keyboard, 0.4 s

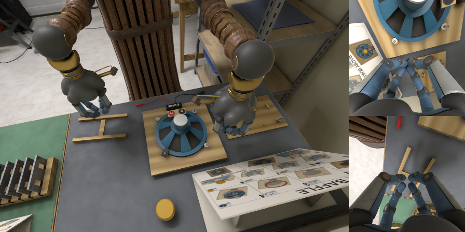R -313 518 387, 0 100 0, -30 0 -95, 17, tips 0 -18 179, 18 0 179, 0 18 178, -18 0 179. L 156 520 298, 1 100 1, -67 0 74, 13, tips 0 16 176, 12 1 177, 0 -16 177, -11 1 177. Base. Camera 621, -3 83 56, 100 4 0

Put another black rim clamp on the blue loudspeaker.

L> a52 r4 s28 q18 x13
